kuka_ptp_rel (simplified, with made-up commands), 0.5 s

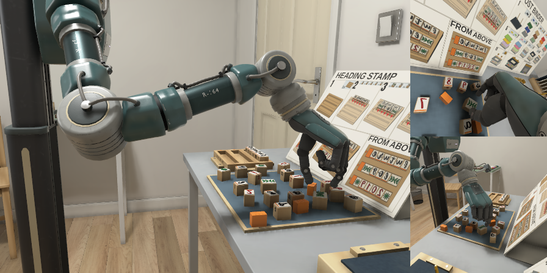R joints 9 41 1 101 22 -77 36, 527 -404 61, 0 2 -100, 87 -49 -1, 17, tips 15 24 124, 15 69 126, 6 44 74, -10 41 66, -21 39 60. Torso joints 727. Base. Camera 196 -936 263, 19 96 -20, 98 -19 0

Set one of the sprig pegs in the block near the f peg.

PTP_REL {A1 -1.27, A2 -1.52, A3 -0.66, A4 -1.81, A5 -2.21, A6 3.24, A7 0.69}
GRIP(19.7)
SET_thumb({thumb_x 0.2, thumb_y -1.8, thumb_z 0.0})
SET_index({index_x -0.3, index_y 1.9, index_z 0.0})
